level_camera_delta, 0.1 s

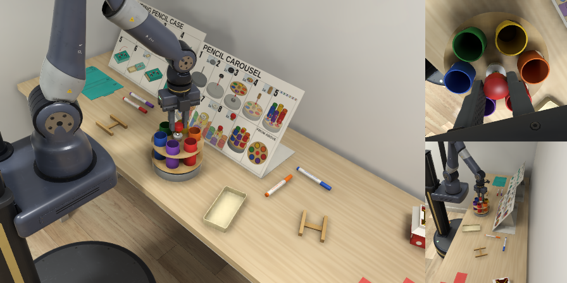R -48 746 980, -1 100 -1, 90 1 43, 29. Base. Camera 907, 5 63 77, 100 -7 0

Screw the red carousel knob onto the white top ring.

R499502500500500500494
